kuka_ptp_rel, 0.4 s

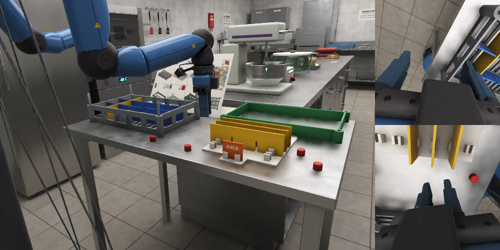R joints 34 -3 105 -2 -101 53, 359 -413 102, 0 -3 -100, -100 -4 0, 24. L joints -2 28 76 0 -104 2, 600 199 172, 0 0 -100, 0 -100 0, 94. Torso joints 845. Base. Camera -433 -648 327, 89 34 -31, 34 -94 -5

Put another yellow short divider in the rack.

R: PTP_REL {A1 17.01, A2 6.50, A3 -8.18, A4 1.53, A5 0.74, A6 -4.09}
